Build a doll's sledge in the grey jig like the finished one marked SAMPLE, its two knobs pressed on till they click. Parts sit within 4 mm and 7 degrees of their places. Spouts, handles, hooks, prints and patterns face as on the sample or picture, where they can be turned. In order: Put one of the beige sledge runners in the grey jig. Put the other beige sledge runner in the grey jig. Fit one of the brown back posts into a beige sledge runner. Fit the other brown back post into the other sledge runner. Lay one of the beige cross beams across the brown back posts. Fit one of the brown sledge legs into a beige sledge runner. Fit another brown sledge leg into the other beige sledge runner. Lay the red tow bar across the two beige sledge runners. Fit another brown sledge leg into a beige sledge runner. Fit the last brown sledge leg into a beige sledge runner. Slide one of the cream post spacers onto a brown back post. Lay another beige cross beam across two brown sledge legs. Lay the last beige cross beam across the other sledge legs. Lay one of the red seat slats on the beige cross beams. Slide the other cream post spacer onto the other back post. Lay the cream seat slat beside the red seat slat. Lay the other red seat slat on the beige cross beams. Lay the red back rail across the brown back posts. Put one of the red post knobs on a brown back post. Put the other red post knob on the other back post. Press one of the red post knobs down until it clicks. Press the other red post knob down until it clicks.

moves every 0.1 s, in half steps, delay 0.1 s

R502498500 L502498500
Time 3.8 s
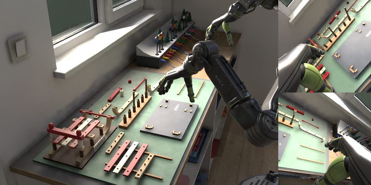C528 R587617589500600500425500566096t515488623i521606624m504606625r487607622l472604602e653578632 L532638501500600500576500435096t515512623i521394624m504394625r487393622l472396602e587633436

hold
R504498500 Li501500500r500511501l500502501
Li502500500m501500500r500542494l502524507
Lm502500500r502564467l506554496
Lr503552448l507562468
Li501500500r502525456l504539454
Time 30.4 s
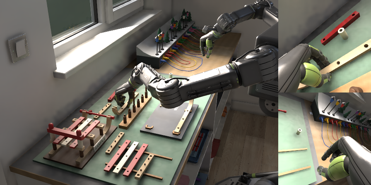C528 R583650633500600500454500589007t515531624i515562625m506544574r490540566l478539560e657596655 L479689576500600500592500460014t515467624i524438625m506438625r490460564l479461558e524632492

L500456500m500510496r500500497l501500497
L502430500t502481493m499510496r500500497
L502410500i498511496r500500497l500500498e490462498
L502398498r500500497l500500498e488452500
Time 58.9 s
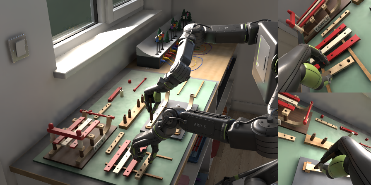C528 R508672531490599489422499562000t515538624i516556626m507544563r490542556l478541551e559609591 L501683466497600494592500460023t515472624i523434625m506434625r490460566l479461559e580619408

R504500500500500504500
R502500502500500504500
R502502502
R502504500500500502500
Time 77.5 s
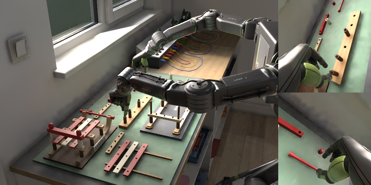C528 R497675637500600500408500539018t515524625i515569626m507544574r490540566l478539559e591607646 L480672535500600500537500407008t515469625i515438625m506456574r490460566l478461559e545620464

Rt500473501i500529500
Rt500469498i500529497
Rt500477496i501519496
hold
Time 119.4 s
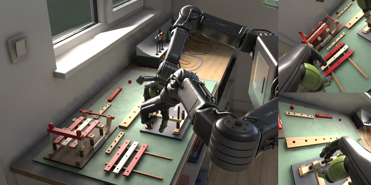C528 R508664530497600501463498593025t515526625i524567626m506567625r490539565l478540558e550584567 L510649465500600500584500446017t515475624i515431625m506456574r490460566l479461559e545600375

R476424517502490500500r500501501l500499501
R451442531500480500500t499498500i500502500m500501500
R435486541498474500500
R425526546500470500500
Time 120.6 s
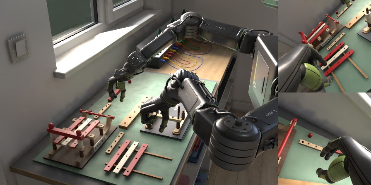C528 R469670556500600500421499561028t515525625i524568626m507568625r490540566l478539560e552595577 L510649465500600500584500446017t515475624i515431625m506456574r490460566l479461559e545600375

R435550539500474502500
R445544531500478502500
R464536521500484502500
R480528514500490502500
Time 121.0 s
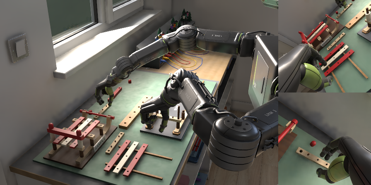C528 R455681565501600500410501544028t515525625i524568626m507568625r490540566l478539560e548608571 L510649465500600500584500446017t515475624i515431625m506456574r490460566l479461559e545600375

R492514504
R500504500
hold
hold
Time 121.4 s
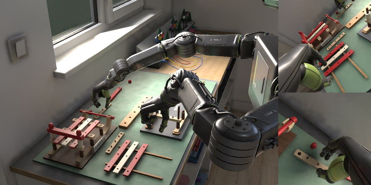C528 R452685567500600500408500540028t515525625i524568626m507568625r490540566l478539560e547613568 L510649465500600500584500446017t515475624i515431625m506456574r490460566l479461559e545600375

hold
hold
R502498496
hold
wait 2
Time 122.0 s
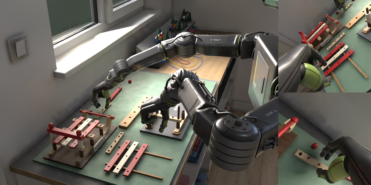C528 R452685566500600500408500540028t515525625i524568626m507568625r490540566l478539560e547613568 L510649465500600500584500446017t515475624i515431625m506456574r490460566l479461559e545600375

R504508500
R504520500t500506500i500494500m500495500
R504524500
R502518500t500506500i500494500m500495500
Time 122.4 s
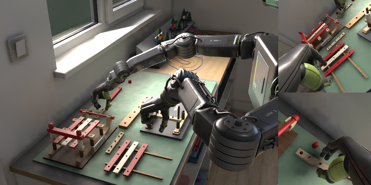C528 R452687566500600500408500540026t515526625i524567626m507567625r490540566l478539560e547614567 L510649465500600500584500446017t515475624i515431625m506456574r490460566l479461559e545600375

R502510500t500505500i500494500m500495500
Rt500505500i500494500m500495500
Rt500500499i500498500m500495500
Rt501507498i499496499m500498499l501500499
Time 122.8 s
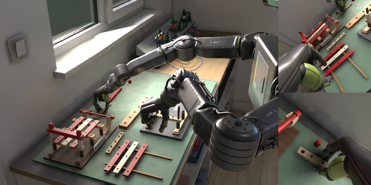C528 R452690566500600500408500540015t515531625i524561626m507561626r490540566l478539560e547616566 L510649465500600500584500446017t515475624i515431625m506456574r490460566l479461559e545600375

Rt501514495i499494497m499495497r500500497l501500497
R504496500t502520493i498491496m499494496
R508480500502502500500t502519494m499493497r500500497
R514462498502506500500m500492497r500500497l501501497
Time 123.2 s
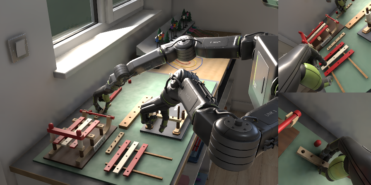C528 R452690566500600500408500540013t515532624i524560625m506561625r490540564l479539558e547616566 L510649465500600500584500446017t515475624i515431625m506456574r490460566l479461559e545600375

R532460491500516500500t502517495
R552466485500528500500r500500497
R562472485500536500500r500501497l500500498e513450524
R566476483500538500500e510458516
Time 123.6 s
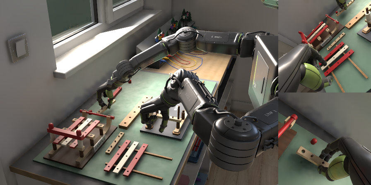C528 R458683564500600501414499551013t515533624i523560625m507561625r490540561l479540555e549607572 L510649465500600500584500445017t515475624i515431625m506456574r490460566l479461559e545600375

R566478481500538498500m499492496r500501497l500500498e510464510
R566478483500538498500e506472506
R566480481500538498500e504476502
R566478481498538498500r500501499l500501499e504474500
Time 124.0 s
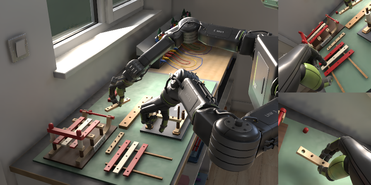C528 R473678560500600501432499573013t515532624i523560625m506561625r490541557l479540553e551598576 L510649465500600500584500446017t515475624i515431625m506456574r490460566l479461559e545600375

R568478481500538498500
R568478481500540498500
R566478481500540500500r499501499l500501499
R566478481500538498500
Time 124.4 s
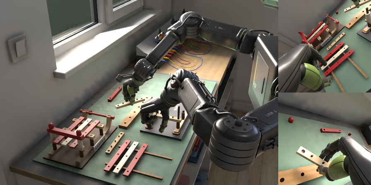C528 R487674555499600501456499590013t515532624i523560625m506561625r490542557l478541552e552593576 L510649465500600500584500445017t515475624i515431625m506456574r490460566l479461559e545600375

R566478481498538498500
R568480481498538498500
R568480481500538498500
R566478479500538498500
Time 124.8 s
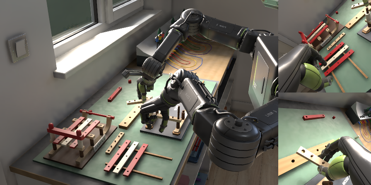C528 R501670551499600500484500599013t515532624i523560625m506561625r490543556l478542551e553590576 L510649465500600500584500445017t515475624i515431625m506456574r490460566l479461559e545600375

R566478479498540498500
R568478481498540498500
R568480481500538498500e502484496
R566484479500536498500e502470488
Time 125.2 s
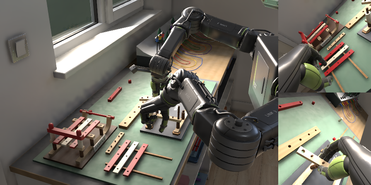C528 R516665547499600501513500599013t515532624i523560625m506561625r490543556l478542551e554589577 L510649465500600500584500445017t515475624i515431625m506456574r490460566l479461559e545600375

R556504481498532498500e498484488
R546526485498528498500
R528536493498518498500
R512534498
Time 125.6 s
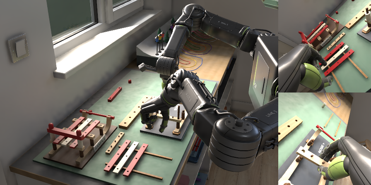C528 R528666543500600501537500593013t515532624i523560625m506561625r490543556l478542551e554586575 L510649465500600500584500446017t515475624i515431625m506456574r490460566l479461559e545600375

R504520500
hold
hold
hold
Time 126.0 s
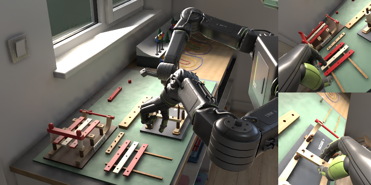C528 R529671543500600500540500592013t515532624i523560625m506561625r490543556l478542551e553589575 L510649465500600500584500445017t515475624i515431625m506456574r490460566l479461559e545600376

hold
hold
hold
R500498502
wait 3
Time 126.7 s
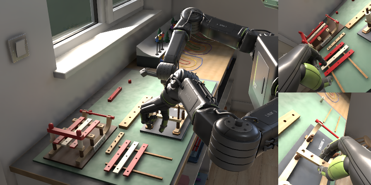C528 R529671543500600500539500592013t515532624i523560625m506561625r490543556l478542551e553589575 L510649465500600500584500446017t515475624i515431625m506456574r490460566l479461559e545600375

R502504500502502502500
R504508498
R504508498
R502504500
R502504500
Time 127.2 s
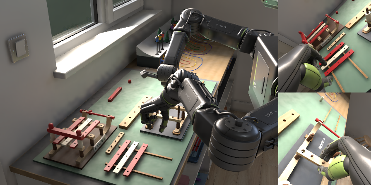C528 R529673542500600501540499592013t515532624i523560625m506561625r490543556l478542551e552590574 L510649465500600500584500446017t515475624i515431625m506456574r490460566l479461559e545600375

R502508500
R502510502
R502510502
hold
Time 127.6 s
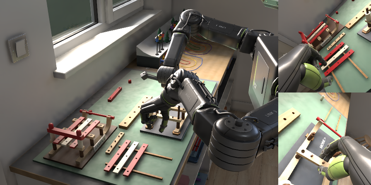C528 R529674542500600501540499592013t515532624i523560625m506560625r490543556l478542551e552591574 L510649465500600500584500446017t515475624i515431625m506456574r490460566l479461559e545600375

R502500500
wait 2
Rt500509498i500495499m500496499
Rt501500500i500499500m500499500
Rt500498500i500502500m500502500
Rt500496500i499504500m500504500
Rt500496500i500505500m500505500
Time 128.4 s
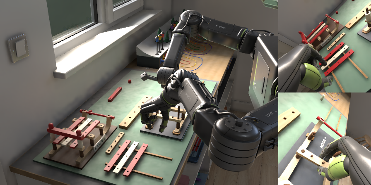C528 R529675542500600501540499592016t515530625i524562626m506562625r490543556l478542551e552591574 L510649465500600500584500446017t515475624i515431625m506456574r490460566l479461559e545600376

Rm500503500
Rm500502500r500500503l500499504
Ri500501500r500499504l500499503
Rr500498507l501498506
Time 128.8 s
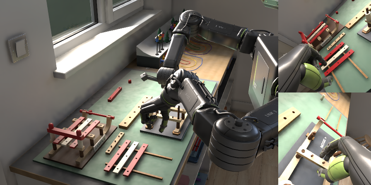C528 R529675542500600501540499592024t515527625i524566626m506566625r490542557l478541553e552592574 L510649465500600500584500446017t515475624i515431625m506456574r490460566l479461559e545600376

Rr500499504l501499503
R502488502r500501504l500500503
R502468502r500500502l500500502
R502444500r500500502
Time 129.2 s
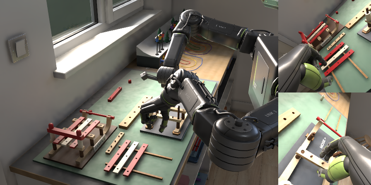C528 R529674543500600501540499592024t515527625i524566626m506566625r490542563l478540557e552591574 L510649465500600500584500445017t515475624i515431625m506456574r490460566l479461559e545600375

R502422500
R502408500r500499501l501500501e522444504
R502398500r500499501e526426493
R494398496500494500500e530414481
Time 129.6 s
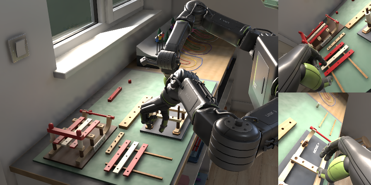C528 R529656542499600501540500592024t515527625i524566626m506566625r490541565l478539559e556582576 L510649465500600500584500445017t515475624i515431625m506456574r490460566l479461559e545600375

R482408488500484500500r500500501e525426471
R472438479500474500500e509458468
R463480473500468500500
R457512471500464500500
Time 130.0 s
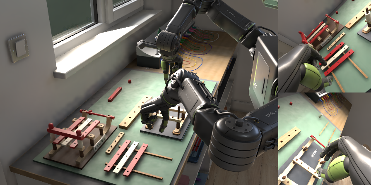C528 R524639539499600500526500596024t515527625i524566626m506566625r490540566l479540559e561567571 L510649465500600500584500446017t515475624i515431625m506456574r490460566l479461559e545600376

R455528471500464500500
R457530471500464500500
R459530471500462502500
R459530471500462502500
